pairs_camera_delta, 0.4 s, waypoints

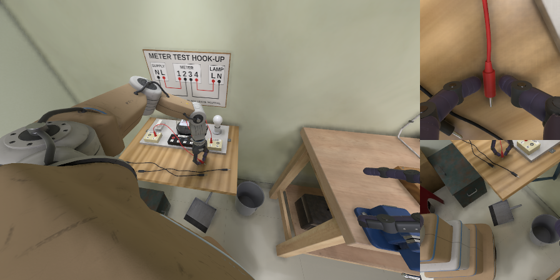R 294 95 254, -58 16 80, 71 -38 59, 126, tips 0 -74 146, 0 74 147. L -47 114 774, 3 72 70, 67 -53 52, 17, tips 0 17 146, 0 -16 147. Base. Camera 648, 0 -70 -71

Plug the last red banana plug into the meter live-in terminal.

R: position x=+0 y=+0 z=+0 | L: position x=+0 y=+1 z=+1 rotation rx=+0.2 ry=+0.0 rz=+0.0 grip=-10 thumb thumb_x=+0 thumb_y=-5 thumb_z=+0 index index_x=+0 index_y=+5 index_z=+0 | base forward=+0 left=+0 turn_left=+0.0
